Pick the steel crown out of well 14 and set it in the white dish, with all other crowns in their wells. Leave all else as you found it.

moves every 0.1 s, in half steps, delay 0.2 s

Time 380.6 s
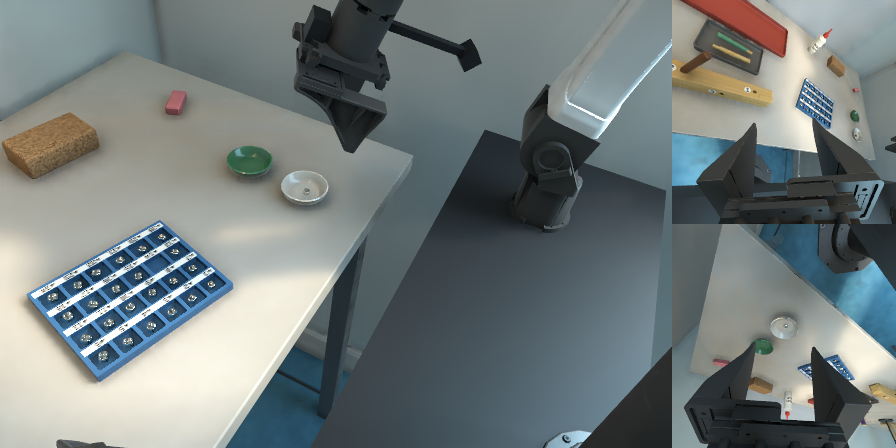C544 R512596387472596497499497400075 L466586277450563560525445579075

hold
hold
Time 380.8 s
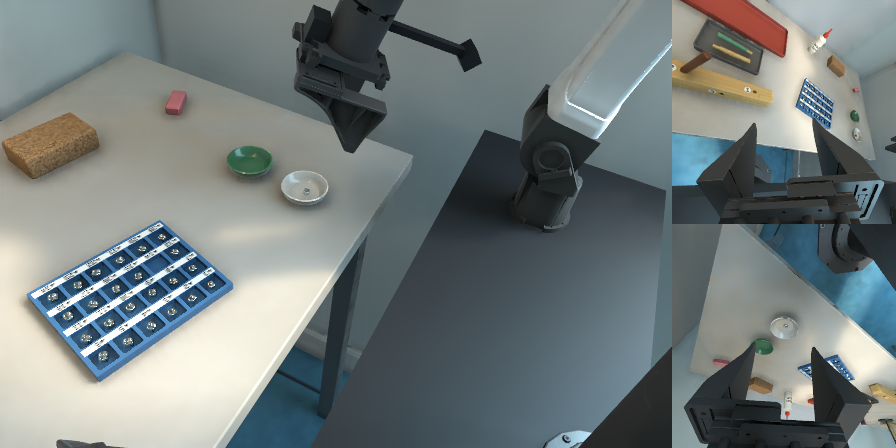C544 R512596387472596497499497400075 L466586277450563560525445579075

done
